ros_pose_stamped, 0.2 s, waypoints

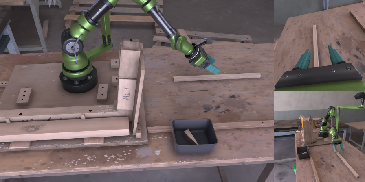R 455 408 81, 55 57 -61, 73 -69 0, 60. Camera 838 -536 834, -49 54 -68, 75 66 -1
pose: {position: {x: 0.4550, y: 0.4084, z: 0.0812}, orientation: {x: -0.824, y: -0.355, z: -0.406, w: 0.174}}
gripper: {position: 0.0603}

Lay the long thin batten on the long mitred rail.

pose: {position: {x: 0.4402, y: 0.4352, z: 0.0434}, orientation: {x: -0.833, y: -0.345, z: -0.398, w: 0.167}}
